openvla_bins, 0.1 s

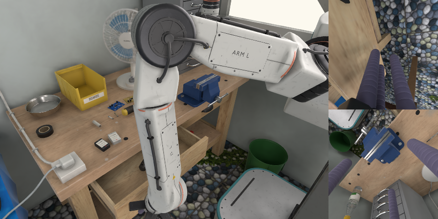R 179 -270 933, 0 81 58, -72 40 -56, 116. L -63 351 756, -29 56 78, 63 73 -29, 24. Camera 763, 1 -81 -58

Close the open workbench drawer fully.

128 128 128 128 128 128 255 126 127 130 130 127 129 53
